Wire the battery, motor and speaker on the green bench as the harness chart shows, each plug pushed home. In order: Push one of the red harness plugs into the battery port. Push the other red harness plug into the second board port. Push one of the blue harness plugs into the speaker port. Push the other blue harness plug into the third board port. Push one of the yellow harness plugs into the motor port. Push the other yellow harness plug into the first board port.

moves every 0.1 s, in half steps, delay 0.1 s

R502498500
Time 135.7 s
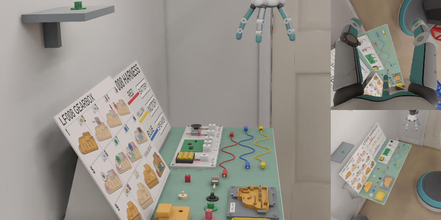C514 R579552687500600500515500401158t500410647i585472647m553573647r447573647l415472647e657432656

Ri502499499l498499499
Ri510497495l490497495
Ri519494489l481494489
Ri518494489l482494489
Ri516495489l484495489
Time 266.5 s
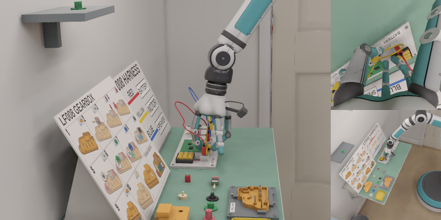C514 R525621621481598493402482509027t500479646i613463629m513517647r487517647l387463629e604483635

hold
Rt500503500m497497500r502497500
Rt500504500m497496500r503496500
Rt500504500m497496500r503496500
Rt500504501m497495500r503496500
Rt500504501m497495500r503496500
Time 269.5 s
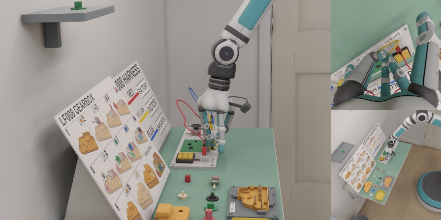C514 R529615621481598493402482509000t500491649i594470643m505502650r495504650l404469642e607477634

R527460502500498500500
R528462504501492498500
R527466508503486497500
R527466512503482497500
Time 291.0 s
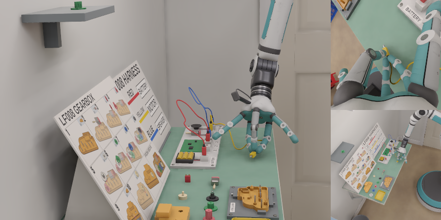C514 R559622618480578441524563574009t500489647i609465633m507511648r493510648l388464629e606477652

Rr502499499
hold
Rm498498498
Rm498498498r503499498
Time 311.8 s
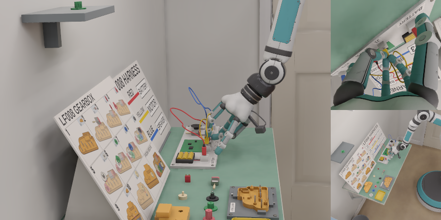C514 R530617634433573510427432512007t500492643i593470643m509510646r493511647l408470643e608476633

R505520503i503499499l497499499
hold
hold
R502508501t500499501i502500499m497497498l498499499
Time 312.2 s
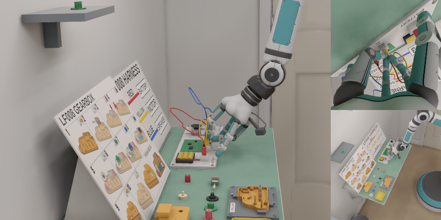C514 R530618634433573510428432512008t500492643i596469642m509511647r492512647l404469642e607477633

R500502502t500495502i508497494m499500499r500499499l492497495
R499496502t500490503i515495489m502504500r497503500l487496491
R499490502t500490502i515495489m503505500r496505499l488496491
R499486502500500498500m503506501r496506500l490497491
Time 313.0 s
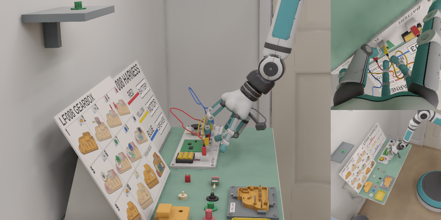C514 R532614633434575510426434512024t500481646i610464632m512517646r488517646l388464629e610472633

R557436499t500497500m501502500r499501500
R566434526t500494500i503499497m503504500r497504500
R563442559t500491500m505507500r495507500
R553454588500500498500t500489500m507509500r493509500
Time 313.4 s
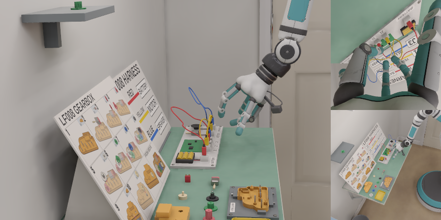C514 R546600641434575510426434512036t500473646i611464631m515521646r485521646l387464629e619458637

R545464603t500489500m507510500r493510500
R540470610500500498500t500488500m507510500r493510500
R540470610498498499500t500489500m507509500r493510500
R542470607
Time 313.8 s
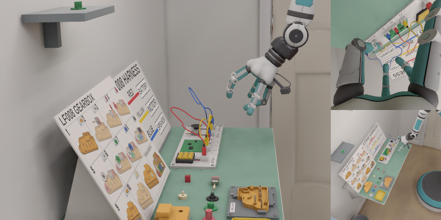C514 R555593663435576508425435512064t500459646i611464631m523532646r477532646l387464629e626450652

R542470607500498500500
R542470607
R541470605
R539472598502502501500
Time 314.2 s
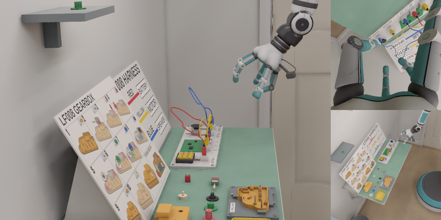C514 R564587686435576508425435511069t500457646i611464631m525534646r475535646l387464629e636445665

R535474588
R525480564502502501500
R516488541502504501500
R506494519
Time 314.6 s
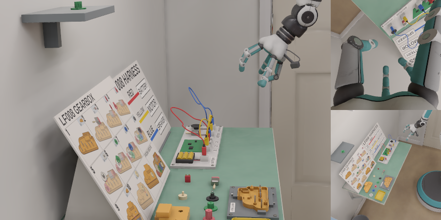C514 R568584698434575510426434511069t500457646i611464631m525534646r475535646l387464629e642443672

hold
hold
hold
hold
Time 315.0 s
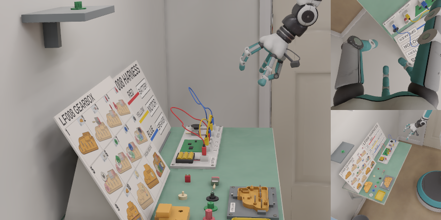C514 R568584698434575510426434511069t500457646i611464631m525534646r475535646l387464629e642443672

hold
hold
hold
hold
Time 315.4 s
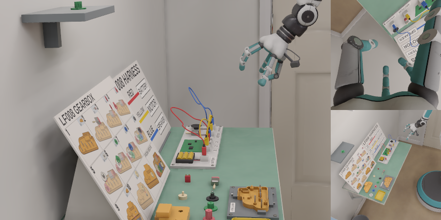C514 R568584698434575510426434511069t500457646i611464631m525534646r475535646l387464629e642443672

hold
hold
hold
hold
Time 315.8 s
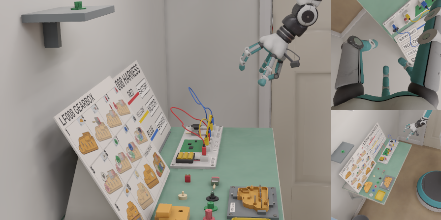C514 R568584698434575510426434511069t500457646i611464631m525534646r475535646l387464629e642443672

done
